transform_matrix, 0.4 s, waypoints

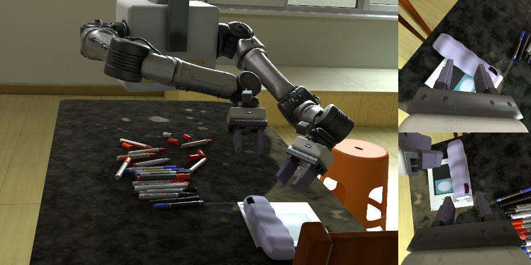R 563 53 162, 69 -16 -71, -23 -97 0, 45. L 726 88 134, 19 -68 -71, -96 -27 0, 45. Base. Camera 1797 -585 654, -88 35 -32, 35 93 6
right matrix: 0.687 -0.234 0.688 0.563 -0.167 -0.972 -0.165 0.053 0.707 -0.002 -0.707 0.162; gripper: 0.045
left matrix: 0.189 -0.963 0.190 0.726 -0.683 -0.268 -0.680 0.088 0.706 -0.002 -0.708 0.134; gripper: 0.045
base: 0.000 0.000 0.000

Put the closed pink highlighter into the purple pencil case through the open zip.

right matrix: 0.688 -0.235 0.686 0.561 -0.167 -0.972 -0.166 0.053 0.706 0.000 -0.708 0.165
left matrix: 0.189 -0.964 0.189 0.726 -0.682 -0.267 -0.681 0.090 0.707 0.000 -0.708 0.137
